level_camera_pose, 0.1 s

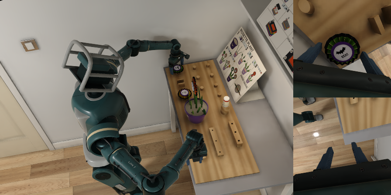R 87 1388 743, 0 100 0, 99 0 14, 50. L 50 1556 1561, 3 100 -2, -66 1 -75, 104. Base. Camera 1609, -8 76 64, 99 10 0
R522847436500600500599500514050 L512889640503600498434501425104 B500500500

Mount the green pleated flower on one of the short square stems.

L512889640503600498434501425086
